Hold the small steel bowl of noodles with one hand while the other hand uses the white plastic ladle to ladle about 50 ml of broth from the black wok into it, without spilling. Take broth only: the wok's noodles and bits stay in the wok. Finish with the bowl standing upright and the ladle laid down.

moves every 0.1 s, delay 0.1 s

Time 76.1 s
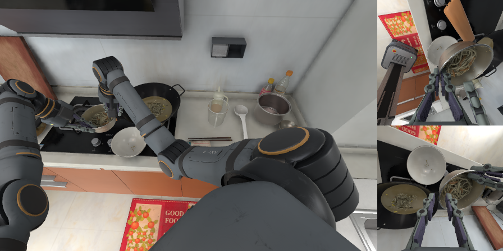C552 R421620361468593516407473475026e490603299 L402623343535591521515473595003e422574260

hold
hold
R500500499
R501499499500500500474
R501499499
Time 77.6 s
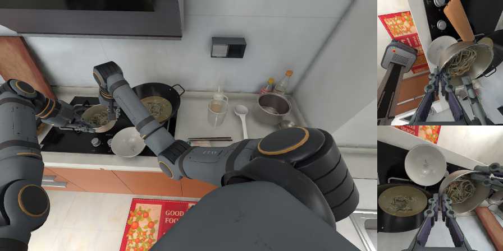C552 R420623362469593517407473476005e490604299 L402623343535591521515473595003e422575260

hold
hold
L502500497500500500500
hold
L501496496
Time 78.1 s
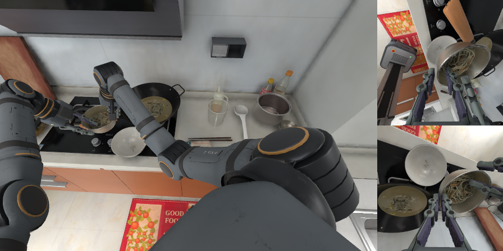C552 R420623361469594516407473475005e491604299 L402623343536591521514472595026e422575260

L498490495
L494480492
L490469490
R504498498500501501500 L488464489
R509499497500502502500 L490468489
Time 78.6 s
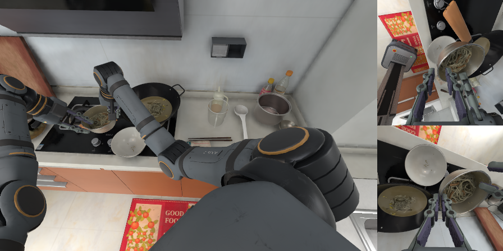C552 R420623361469594516407473475005e491604299 L399617342536591521514472595026e421574259

R521500496500506504500 L493477491
R536502495500510505500 L498487494
R549505492500514506500 L500493496
R559508487499516507500
R564511482499517506500
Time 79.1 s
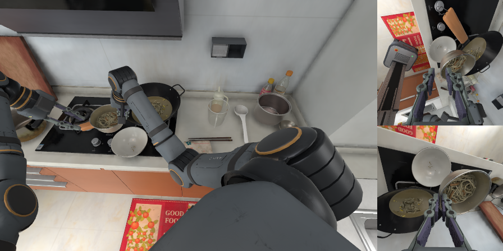C552 R429624360466592520406469483005e498610296 L397610340536591521514472595026e419572259

R566514477498516506500
R565516474498515504500
R563519472498515504500
R562521472498514502500
R562524472498514502500
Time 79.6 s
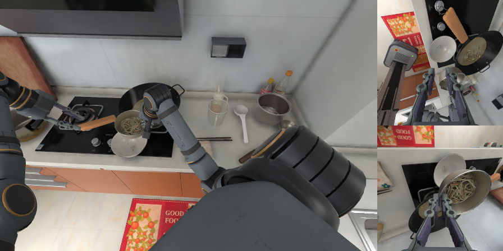C552 R456631352464589527408461506005e521623287 L396610340536591521514472595026e419572259

R562526474498514501500
R562529476497515500500
R561531481497516499500
R560533488497517498500 L501499498
R559535499497519497500
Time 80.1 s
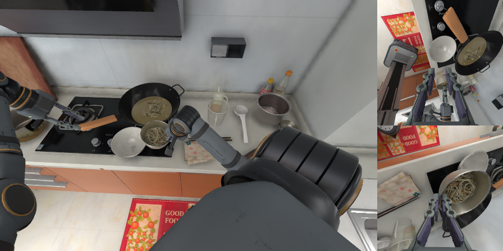C552 R480643343470590531412461527005e557622282 L396610340536591521514472595026e418571259

R556535511497521496500
R552534524498522496500
R547531536498523496500
R542528545499524496500
R537525552499524495500
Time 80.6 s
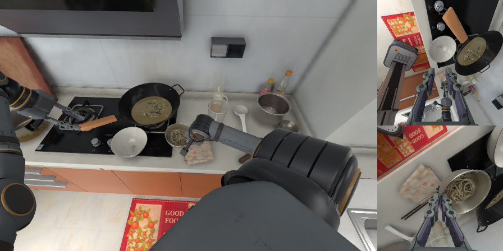C552 R501657351484593534421467552005e582604293 L396610340536591521514472595026e418571259

R532521557500523496500
R527518560500522496500
R523518558501520497500
R519519551501518497500
R513522538501513498500
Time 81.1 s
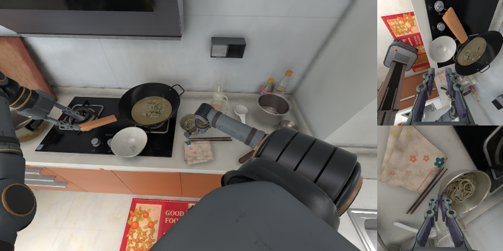C552 R512665371499594535438472573005e576606300 L396610340536591521514472595026e418571259

R507524522
R502524509501503499500
R500521501
R498517498
R499513497
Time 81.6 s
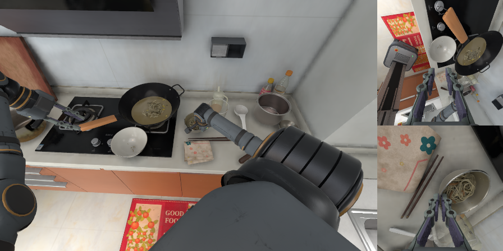C552 R516676382506594535446473580005e566612300 L396610340536591521514472595026e418572259

R499509498
hold
R500504498
hold
hold
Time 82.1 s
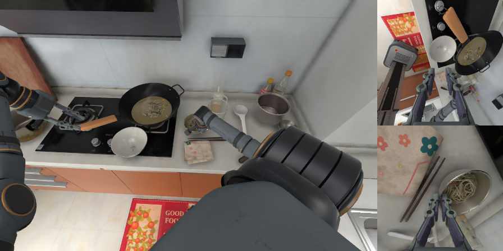C552 R516678382505593536446472579005e564613300 L396610340536591521514472595026e418571260

hold
hold
L500500499
L500501500
hold
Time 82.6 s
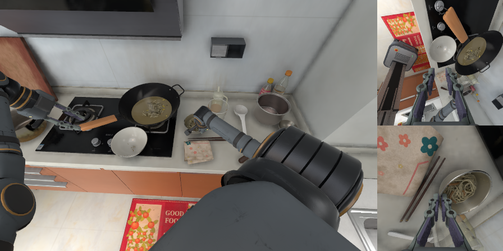C552 R516678382505593536446472579005e564613300 L396610340536591521514472595026e418571260

hold
hold
hold
R499503499500500500520
hold
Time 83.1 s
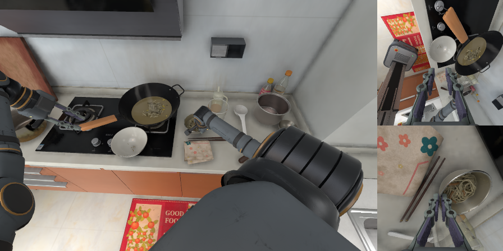C552 R516678382505593536446472579005e564613300 L396610341536591521514472595026e418571260

hold
hold
hold
L501498496
R501495497
